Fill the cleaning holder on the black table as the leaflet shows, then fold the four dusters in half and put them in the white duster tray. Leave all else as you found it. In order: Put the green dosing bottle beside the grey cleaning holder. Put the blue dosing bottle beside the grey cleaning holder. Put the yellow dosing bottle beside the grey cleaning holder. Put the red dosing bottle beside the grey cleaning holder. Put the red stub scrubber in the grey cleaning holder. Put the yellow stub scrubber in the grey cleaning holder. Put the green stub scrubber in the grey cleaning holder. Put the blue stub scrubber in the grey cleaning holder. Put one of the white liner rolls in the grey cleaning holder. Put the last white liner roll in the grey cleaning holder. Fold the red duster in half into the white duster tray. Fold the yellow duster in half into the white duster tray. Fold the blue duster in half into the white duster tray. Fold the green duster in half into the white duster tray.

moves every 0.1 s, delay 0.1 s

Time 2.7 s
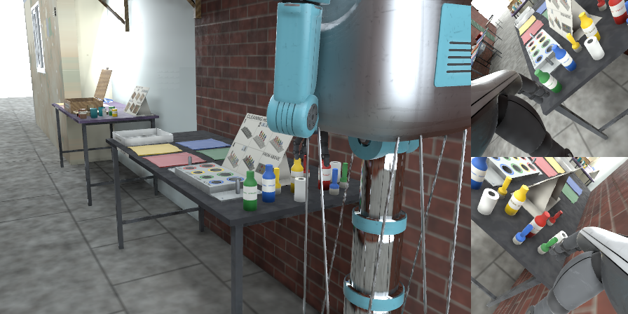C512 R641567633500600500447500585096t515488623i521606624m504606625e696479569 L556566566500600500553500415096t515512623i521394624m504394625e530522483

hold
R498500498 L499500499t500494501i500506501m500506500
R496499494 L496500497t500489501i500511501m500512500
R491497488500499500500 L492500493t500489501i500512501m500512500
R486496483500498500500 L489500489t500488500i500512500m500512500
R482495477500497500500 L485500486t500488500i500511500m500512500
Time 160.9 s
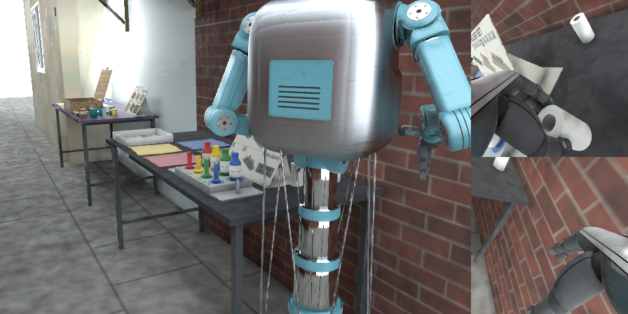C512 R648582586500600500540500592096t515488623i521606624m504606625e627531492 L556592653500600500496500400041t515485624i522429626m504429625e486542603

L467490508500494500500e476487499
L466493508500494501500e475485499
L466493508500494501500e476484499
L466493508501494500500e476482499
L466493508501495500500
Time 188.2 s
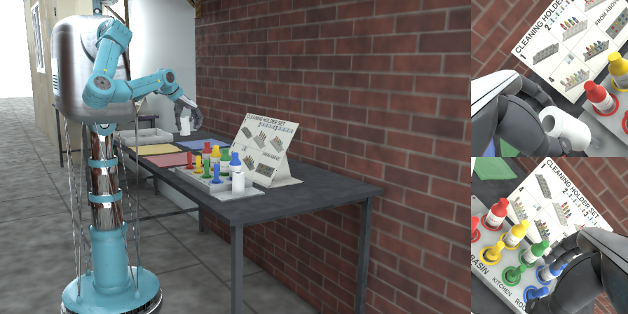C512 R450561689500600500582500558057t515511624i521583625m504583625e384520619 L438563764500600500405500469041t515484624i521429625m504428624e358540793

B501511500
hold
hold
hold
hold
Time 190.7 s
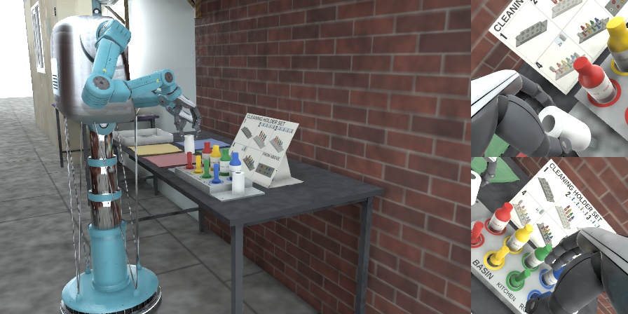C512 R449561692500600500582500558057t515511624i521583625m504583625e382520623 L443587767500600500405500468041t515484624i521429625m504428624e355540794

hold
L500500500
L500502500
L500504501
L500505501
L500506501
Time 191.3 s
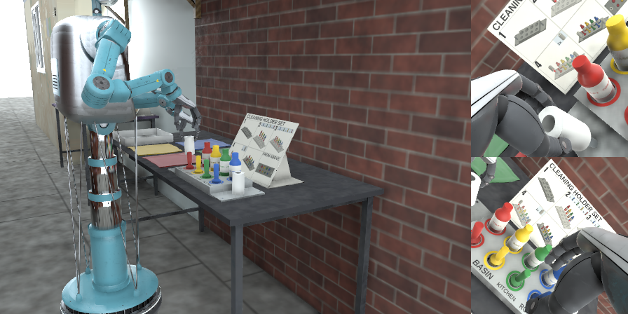C512 R449561692500600500582500558057t515511624i521583625m504583625e382520623 L444588767500600500405500468041t515484624i521429625m504428624e355540794

L500506500
L500505499
L500505499
L500505500
L500505500
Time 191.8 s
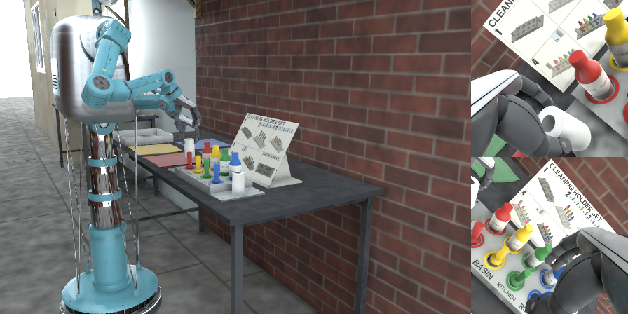C512 R449561692500600500582500558057t515511624i521583625m504583625e382520623 L444591767500600500405500468041t515484624i521429625m504428624e355541794

L500506500
L500506500
L500505500
L500505500
L500506500e502499503
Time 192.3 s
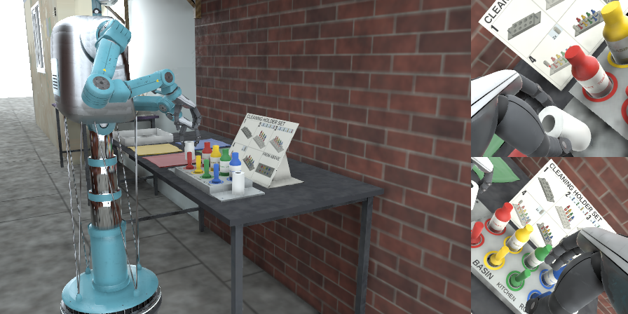C512 R449561692500600500582500558057t515511624i521583625m504583625e382520623 L444594767500600500405500468041t515484624i521429625m504428624e355541793

L500506500e503498505
L500505501t501489499i499509498m501502500e503498505
L500505500e503498505
L500505500e503498504
L500505500e502499502
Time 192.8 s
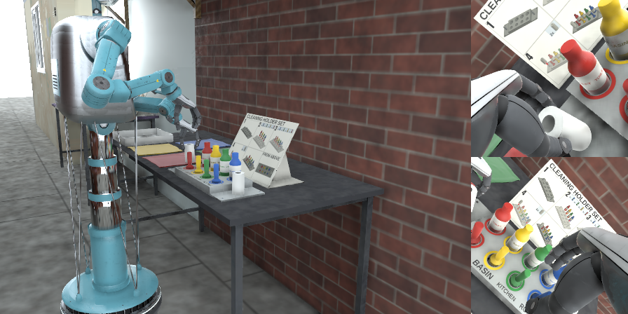C512 R449561692500600500582500558057t515511624i521583625m504583625e382520623 L444598767500600500405500468041t515484624i521429625m505427625e356540795

L500505500
L500506500
L500505500
L500505500
L500505500
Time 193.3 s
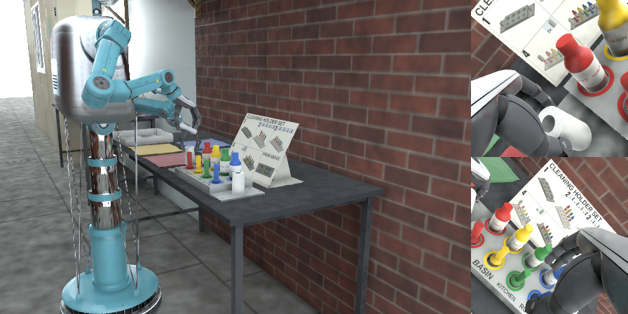C512 R449561692500600500582500558057t515511624i521583625m504583625e382520623 L444601767500600500405500468041t515484625i521429625m505427625e357540795

L500506500
L500506500e503498503
L500505500e505496505
L500505500e504497504
L500504500
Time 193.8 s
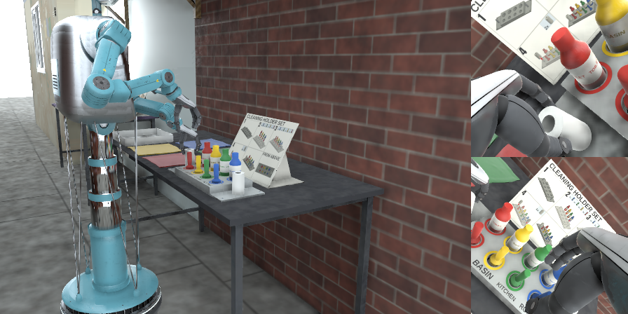C512 R449561692500600500582500558057t515511624i521583625m504583625e382520623 L444604767500600500405500468041t515484625i521429625m505427625e358539796

L500503500
L500502500
L500502500
L500502500
L500502500
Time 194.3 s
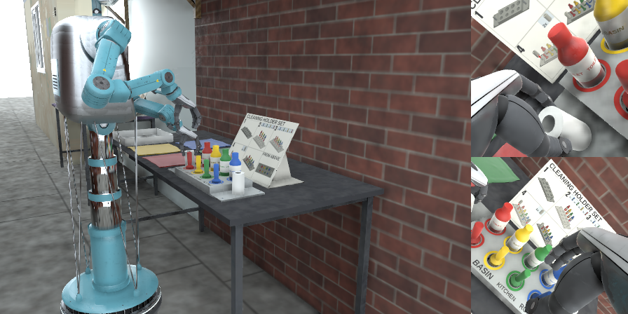C512 R449561692500600500582500558057t515511624i521583625m504583625e382520623 L444606767500600500405500468041t515484625i521429625m505427625e359539796

L500503500
L500503500
L499499500
L499499501
hold
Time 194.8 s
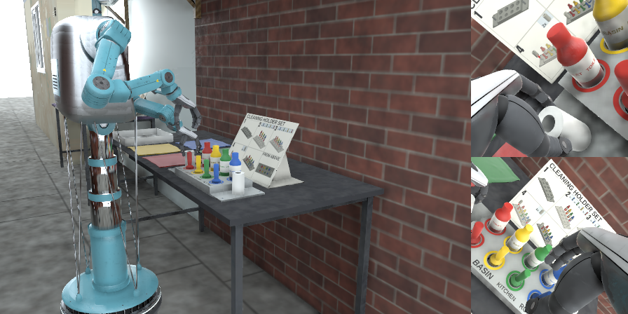C512 R449561692500600500582500558057t515511624i521583625m504583625e382520623 L444606767500600500405500468041t515484625i521429625m505427625e359539795

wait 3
L500500500t501493499i500505499m500502499
Lt500499500i500501500m500501500
Lt500501500i500499500m500499500
Lt500501500i500498500m500498500
Lt500502500i500498500m500497500
Lt500503500i500498500m500497500
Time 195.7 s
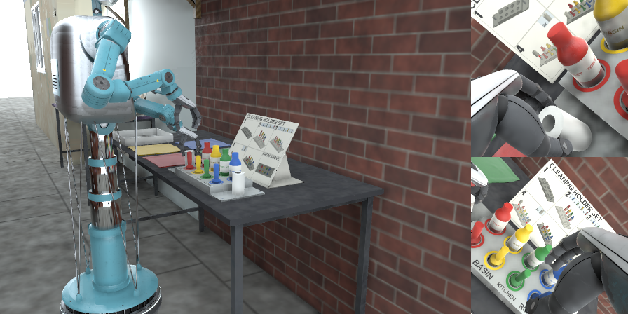C512 R449561692500600500582500558057t515511624i521583625m504583625e382520623 L444606767500600500405500468045t515486625i521427626m504426625e359539795

Lt500507500i500490500m500492500
Lt500508500i500487500m500489501
Lt500504500
Lm500495500
Li500499500
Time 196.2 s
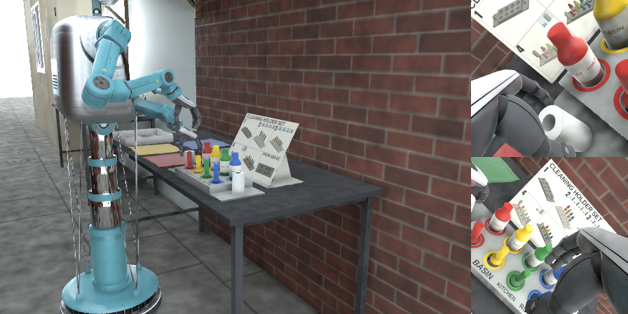C512 R449561692500600500582500558057t515511624i521583625m504583625e382520623 L444606767500600500405500468064t515493625i521414626m504414626e359539795

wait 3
R500500504t500501500i500499500 L500497500
R499500508t500508500i500495500m500498500 L500493500
R499500514t500502500i500498500 L500488500
R499501520t500506500i500496500m500498500 L500483500
R500504526t500498500i500501500m500498500 L500478500
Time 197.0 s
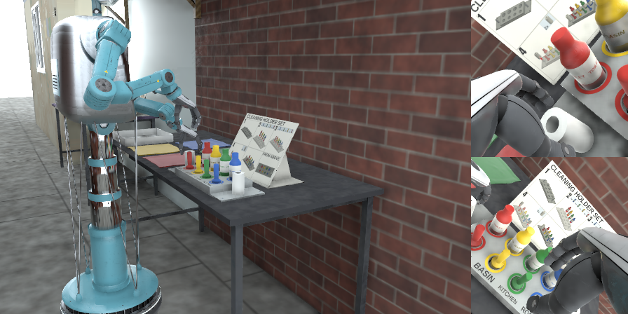C512 R448561696500600500582500558051t515515624i521580625m504582625e384523625 L444603767500600500405500468064t515493625i521414626m504414625e358539796

R500506530500501500500 L500474501
R501507531500502500500i500501500 L499473502
R501508531 L497474505t500498500i500502500m500503500
R501508531500501500500 L495478511500499501500t500495500i500504500m500505500
R501507531500501500500 L492482516500497501500e495499516
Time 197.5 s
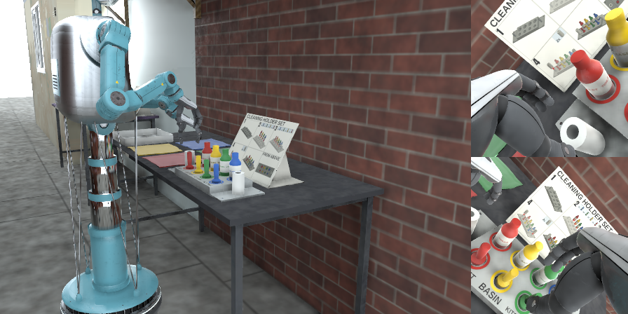C512 R448564711500600500583500556052t515513624i521580625m504580625e391534638 L443589768500600500405500468064t515493625i521414626m504414625e357538800

R501507531501501500500 L489488520500496500500t500496500i500504500m500504500e491499518
R501507531501502500500 L488492523500496500500i500501500m500501500
R500507531 L488494524500496500500t500494500i500504500m500502500
R500508531500501500500 L488494523500496500500t499500500i500501500m499500500
R501508531500501500500 L488494523500496500500t500496500i500504500m500502500
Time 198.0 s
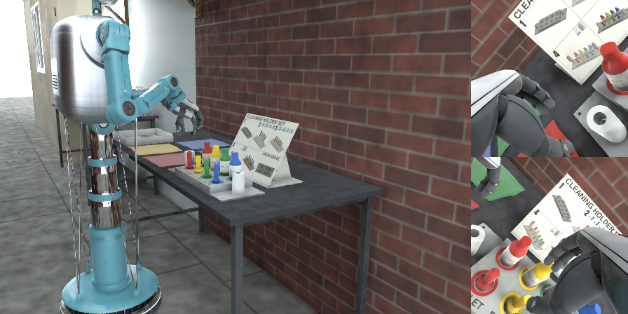C512 R449568728500600500584500554052t515513624i521580625m504580625e394542655 L437582779500600500408500462053t515487625i521419626m504419625e352538809

R501507531500501500500 L488494524500496501500t500501500i500500499m499500500
R501507531500501500500 L487494524500496501500m501500500
R501507531500501499500 L487494523500496500500i500498500m500499500
R501507531500501499500e506503526 L487494523500497500500
R501507530501502500500e515500520 L488494523500497500500
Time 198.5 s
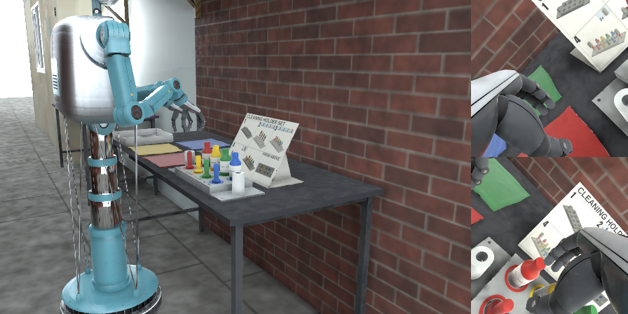C512 R449572745500600500585500552052t515513624i521580625m504580625e396546671 L430579792500600500411500455051t515486625i521420625m504420625e344538817

R501506527e519497514 L490495521500496500500
R501505522500501500500e518496511 L492496517
R500504515e513497508 L494496512500498501500
R500503510e509498504 L496498508
L498499503
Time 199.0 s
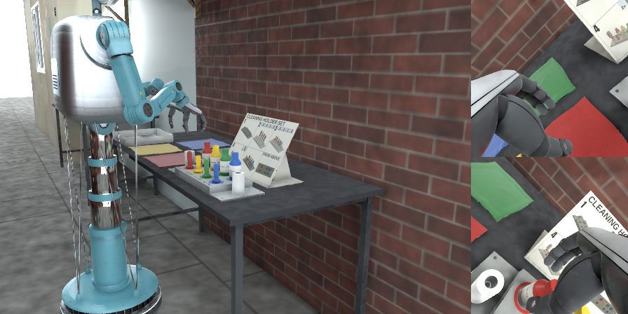C512 R450576759500600499586500550052t515513624i521580625m504580625e404545679 L425576802500600499413500451052t515486625i521419625m504419625e338536823

hold
R500500500
hold
B500501500
B500508500
L500500501 B500521500
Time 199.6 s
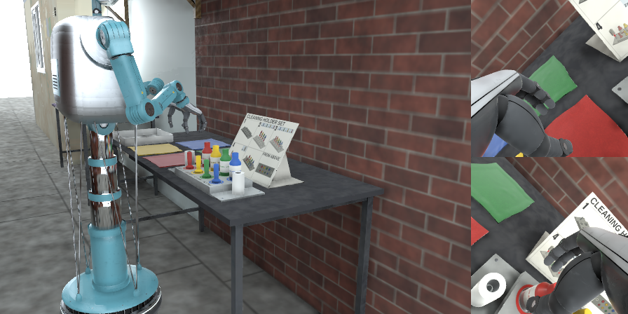C512 R450576760500600500586500550052t515513624i521580625m504580625e405545680 L424576803499600500413499450052t515486625i521419625m504419625e337536823

B500536501
B501548501
B501555501
B501556500
B501553500
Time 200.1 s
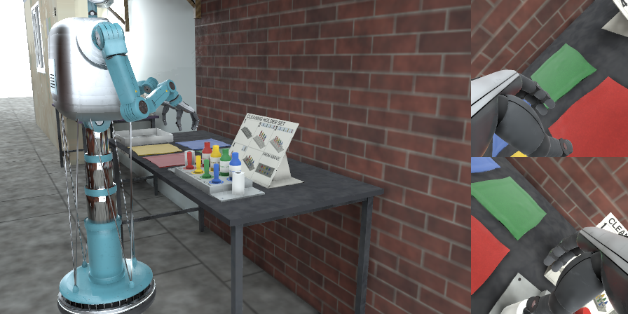C512 R438576781500600500586500551052t515513624i521580625m504580625e395545698 L412576825500600500413499450052t515486625i521419625m504419625e327536842

B500546501
B500535501
B500520500
hold
hold
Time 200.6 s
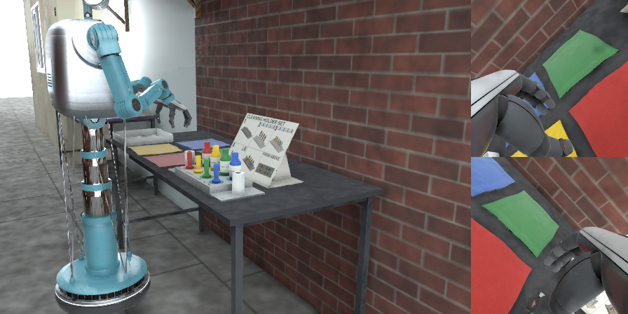C512 R427576799500600499586500551052t515513624i521580625m504580625e384545718 L402576842500600499413499450052t515486625i521419625m504419625e315536861

hold
hold
L499500502
hold
hold
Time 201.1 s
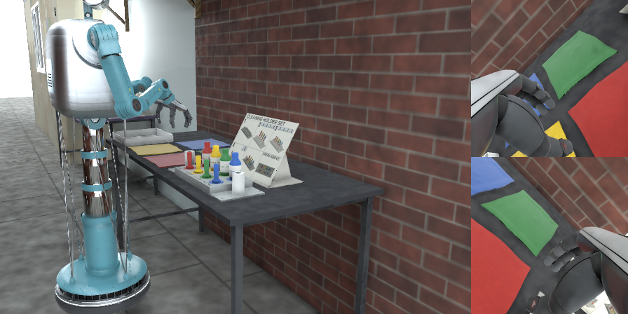C512 R428576798500600500586500551052t515513624i521580625m504580625e384545718 L403576841500600500413499450052t515486625i521419625m504419625e316536861

hold
hold
hold
R500503500e496504502 L500503500e498507494
R500510500e490513505 L500510500e495519486
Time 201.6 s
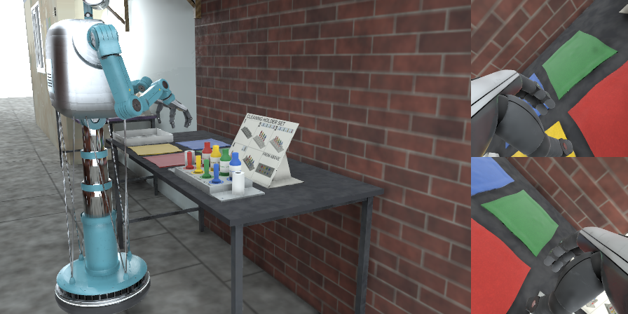C512 R428576798500600500586500551052t515513624i521580625m504580625e384545718 L403576841500600500413500450052t515486625i521419625m504419625e316536861

R500518500e486521507 L500518500e494529481
R500524500e485525507 L500524500e494532480
R500526500e486524506 L500526500e495532480
R500524499e489523505 L500524500e496529483
R500521500e491522505 L500521500e497527486
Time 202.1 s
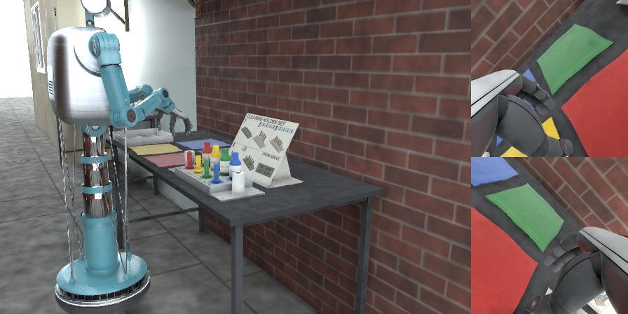C512 R428588798500600500586500551052t515513624i521580625m504580625e378555721 L403588841499600499413499450052t515486625i521419625m504419625e313550852

R500520500e491522506 L500520499e498527485
R500518500e490522507 L500517500e499527484
R500511500e491520509 L500511500e500524483
Re492510507 Le500514486
hold
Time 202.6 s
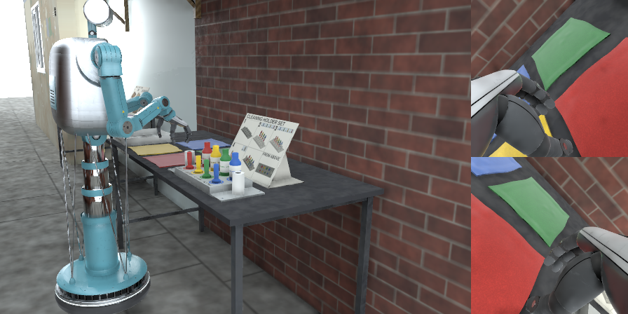C512 R428596798500600500586500551052t515513624i521580625m504580625e372567724 L403596841500600499413499450052t515486625i521419625m504419625e312565843

hold
hold
hold
R500503500 L500503500
R500506500e506500494 L500506500e499499505
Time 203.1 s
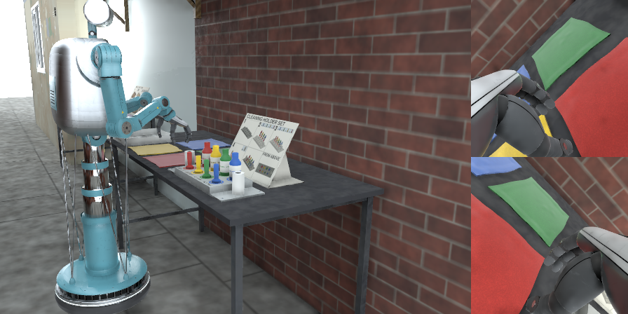C512 R428596798500600500586500551052t515513624i521580625m504580625e371567725 L403596841500600500413499450052t515486625i521419625m504419625e312565841

R500510500e512499490 L499511500e498499505
R501514500e514499488 L500514499e497500501
R501518500e514498488 L500518499500499500500
R501520501500499500500e514498489 L500520499
R501522501e513498490 L499522499e496500502
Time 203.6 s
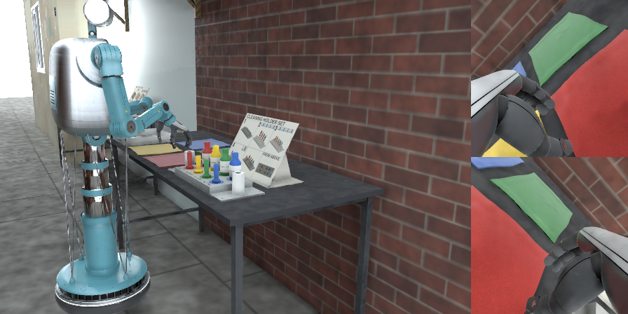C512 R428603798500600499586500551052t515513624i521580625m504580625e377567720 L403603841499600500414499449052t515486625i521419625m504419625e311565842

R501522500e513497490 L499522499500499499500e497500503
R501522500e512497492 L500522500
R500522500501499500500e506498495 L499522499
R501519500 L499519499
R500515500 L500516500
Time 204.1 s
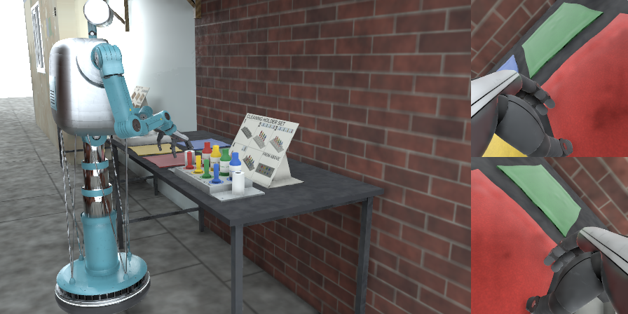C512 R429615798500600500585500552052t515513624i521580625m504580625e383566716 L402615840500600500414500448052t515486625i521419625m504419625e309566842

R500511500 L500511500
R500508500 L500507500
hold
L500501500
hold
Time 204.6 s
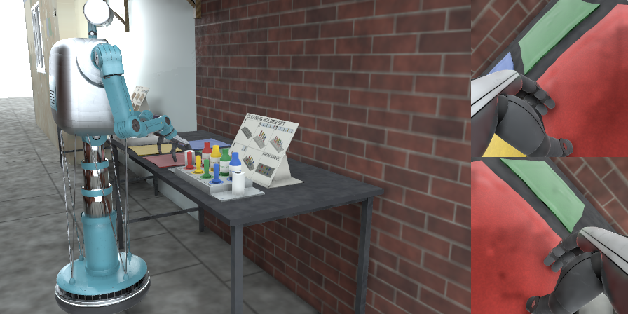C512 R429620798500600500585500552052t515513624i521580625m504580625e382566717 L403620840500600500414500448052t515486625i521419625m504419625e309566841

hold
R500501500 L500501500
R500502500 L500502500
R500503500 L500503500
R500503500 L500504500
R500503500 L500504500
R500504500 L500503500
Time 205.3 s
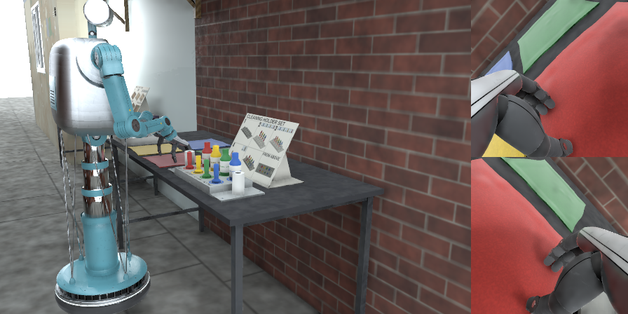C512 R429621798500600500585500552052t515513624i521580625m504580625e382566717 L403621840500600500414500448052t515486625i521419625m504419625e309566841

R500504500 L500503500
R500503500 L500503500
R500503500 L500503500
R500504500 L500504500
R500504500
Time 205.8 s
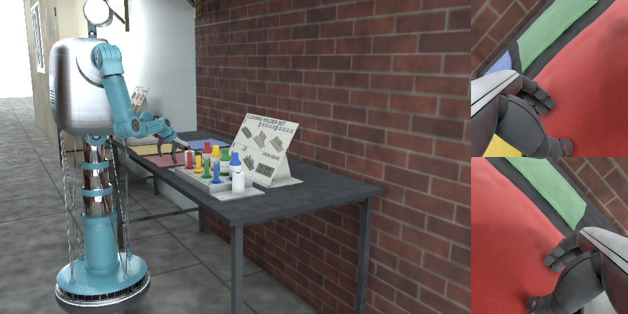C512 R429622798500600500585500552052t515513624i521580625m504580625e382566717 L403622840501600500414500448052t515486625i521419625m504420625e309566840

hold
Rm500501501
Rt500501500i500501500
hold
Li500501500
Lt501500500m500500501
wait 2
Rt500502500i500499500m500500501 L499503500500500501500t500499500
Rt501511499i500493500m500497500 Lt501489499i500507499m500504499
Rt502521497i500487499m500493499 Lt501479496i500513498m500507498
Rt502529494i500483497m500491498 L499504500t502472494i500518497m500510498
Rt502525494i500484496m500489498 Lt502476494i500516497m500511498
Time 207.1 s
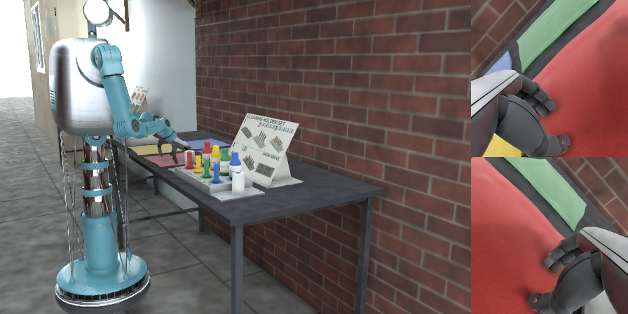C512 R429622798501600500585499552037t516523623i521573625m504577625e382566717 L403622841500600500414500448035t516475623i521428624m504423624e310566840

Rt501515496i500488497m500490498 Lt501486497m500509499
Rt500501501i500494500m500494500 Lt500499501i500505500m500507500
R498503498t499495503i500498501m500497501 L499503499t499506503i500500501
Rt499494503i500500501 Lt499507503m500503501
Rt499494503m500498501 Lt499507502i500498501
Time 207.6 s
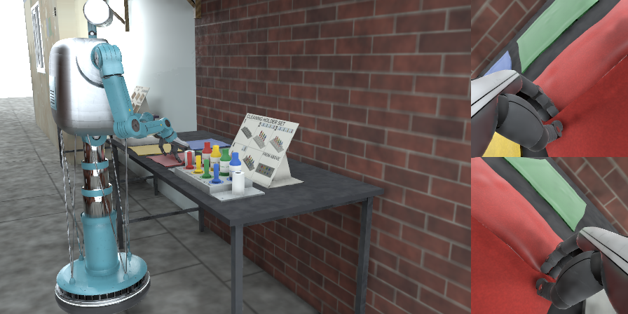C512 R429623799501600501585499552013t516537621i521563624m504567624e382566717 L403623841500600500414501448011t516461621i521439623m504432624e310566840

R499504499t499495502m500499501 L498504499t499506502
Rt499493502i500503501m500501501 Lt499508502i500495502m500500501
Rt499489502i500506502m500504501 L498504499t499511502i500492502m500497501
Rt499488502i500507502m500505501 Lt499511502i500491502
Rt499487501i500508501m500505501 Lt499511502i500490502m501497501
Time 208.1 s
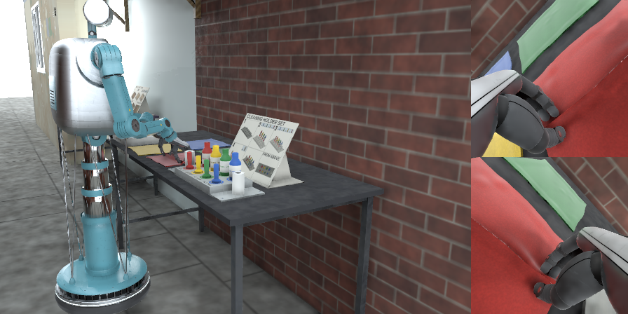C512 R429623799501600501585499552019t516532623i521565625m504567625e382566717 L403623841501600500414501448020t515469623i521436624m504431625e310566840

Rt500488501i500508501m500505501 L499504500t500510501i500490501m501497500
Rt500488501i500508500 L499504500t500510501i501490501m501497501
Rt500489501i501508500m500505501 L499503500t500510501i501490501m500497501
Rt500499500i501500500m500501500 Lt500500501i500499501m500499501
R499503498t501510499i500492499m500497500 Lt501488498i500507499m500503499
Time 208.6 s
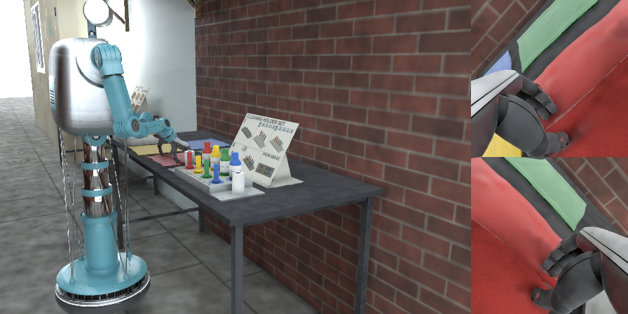C512 R429623799501600501585499552031t515525623i521571625m504570625e382566717 L403622840500600500414500448033t515477624i521429625m504430625e310566840

Rt502520495i499485497m500494499 Lt502478495i499514497m500506499
R500504499t502524493i499483496m500492498 Lt502473492i499517495m500508498
Rt502520493i499487496m500492498 Lt502480493i499514496m500508498
Ri500489497m500494499 Li500510497m500507498
Rt501512496m500495499 L498503500t501490497i500509498m500506499
